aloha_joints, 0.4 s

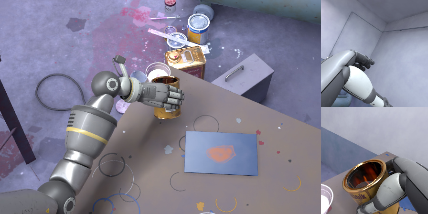R joints 40 13 -12 77 149 75 -90, 708 -333 107, 49 -11 -86, 24 -94 26, 68, tips 14 0 105, 17 82 106, 3 80 106, -11 78 102, -23 79 90. L joints 80 -3 -26 114 25 -79 92, 518 -112 657, 25 -95 -16, -92 -19 -35, 81, tips 13 10 103, 18 -89 104, 3 -89 105, -11 -90 102, -24 -88 86. Torso joints 272. Camera -14 -712 1323, 47 26 -84, 47 -88 -1
[1.402, -0.054, -0.455, 1.996, 0.439, -1.382, 1.603, 1.00, 0.013, 0.010, 0.103, 0.018, -0.089, 0.104, 0.003, -0.089, 0.105, -0.011, -0.090, 0.102, -0.024, -0.088, 0.086, 0.692, 0.226, -0.212, 1.340, 2.601, 1.308, -1.571, 0.85, 0.014, 0.000, 0.105, 0.017, 0.082, 0.106, 0.003, 0.080, 0.106, -0.011, 0.078, 0.102, -0.023, 0.079, 0.090, 0.272]

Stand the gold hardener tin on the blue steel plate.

[1.403, -0.054, -0.455, 1.998, 0.439, -1.384, 1.604, 1.00, 0.013, 0.010, 0.103, 0.018, -0.089, 0.104, 0.003, -0.089, 0.105, -0.011, -0.090, 0.102, -0.024, -0.088, 0.086, 0.586, 0.234, -0.046, 1.432, 2.575, 1.190, -1.394, 0.66, 0.015, 0.044, 0.098, 0.017, 0.061, 0.108, 0.003, 0.065, 0.104, -0.010, 0.072, 0.102, -0.023, 0.079, 0.091, 0.272]
